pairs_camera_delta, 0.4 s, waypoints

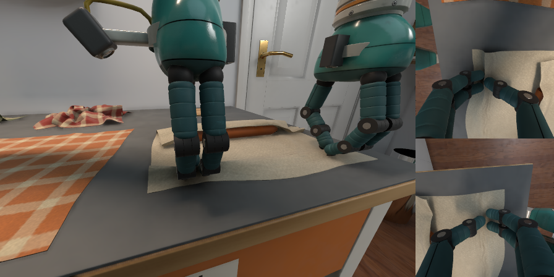R 181 8 217, 1 94 33, 26 31 -91, 0, tips 0 -7 140, 12 10 143, -12 10 143. L -16 27 166, 1 94 33, -27 -31 91, 0, tips 0 8 141, 12 -9 143, -12 -9 143. Base. Head -12 20. Camera 275, 0 -94 -34

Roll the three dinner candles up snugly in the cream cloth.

R: position x=-1 y=-1 z=+4 rotation rx=+0.1 ry=+0.0 rz=+0.0 grip=+3 thumb thumb_x=+0 thumb_y=-3 thumb_z=+5 index index_x=+0 index_y=+0 index_z=+3 middle middle_x=+0 middle_y=-1 middle_z=+3 | L: position x=-1 y=-2 z=+4 thumb thumb_x=+0 thumb_y=-6 thumb_z=-2 index index_x=+0 index_y=+8 index_z=-1 middle middle_x=+0 middle_y=+6 middle_z=-1 | head pan=+0.1 tilt=+0.0
